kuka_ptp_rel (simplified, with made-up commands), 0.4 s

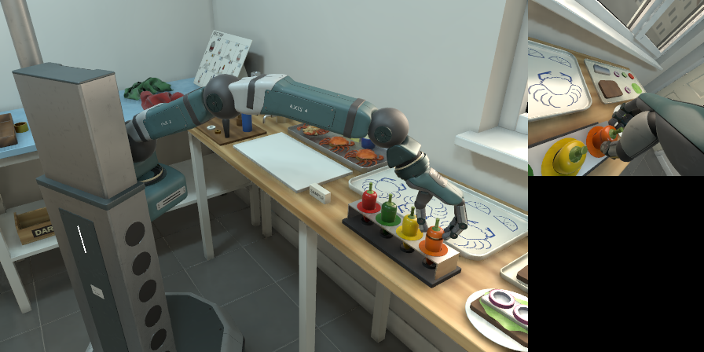R joints 85 57 43 43 0, 137 -770 103, 0 0 -100, 8 -100 0, 27, tips 15 25 125, 24 68 125, 6 67 126. Torso joints 475. Base. Camera -632 -863 605, 74 48 -46, 53 -85 -4

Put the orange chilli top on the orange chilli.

PTP_REL {A1 0.00, A2 0.24, A3 -0.06, A4 -0.17, A5 0.00}
GRIP(12.6)
SET_thumb({thumb_x -1.0, thumb_y -1.4, thumb_z -0.3})
